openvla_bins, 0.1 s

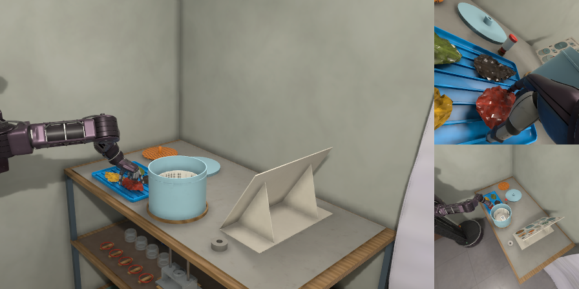R -353 157 1829, -2 94 35, 99 -3 14, 53, tips 13 -5 104, 13 86 105, 5 37 58, -8 34 51, -18 33 46. Base. Camera 835, 4 -94 -34

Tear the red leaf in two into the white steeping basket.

130 113 122 128 127 129 122 128 128 128 128 128 128 128 128 128 128 128 128 128 128 128 128 128 128
